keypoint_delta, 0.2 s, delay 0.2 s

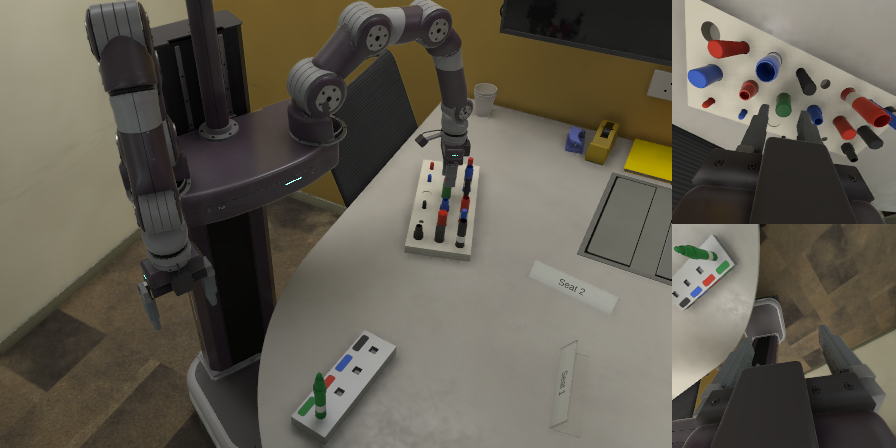R -282 866 777, 0 100 0, -84 0 -54, 94. L 294 1092 1452, 1 100 0, -1 0 -100, 42. Base. Camera 1184, -1 65 76, 100 1 0

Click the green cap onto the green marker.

R500500500 L498528500499500498499501498 B500500500
